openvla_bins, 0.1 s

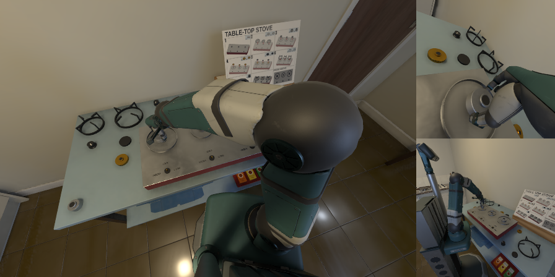R -213 -17 649, 0 54 84, -74 -56 36, 34, tips 16 14 124, 15 80 126, 6 45 63. Base. Camera 658, 0 -54 -84

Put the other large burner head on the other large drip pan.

128 130 131 128 128 128 48 128 128 128 128 128 128 128 128 128 128 128 128
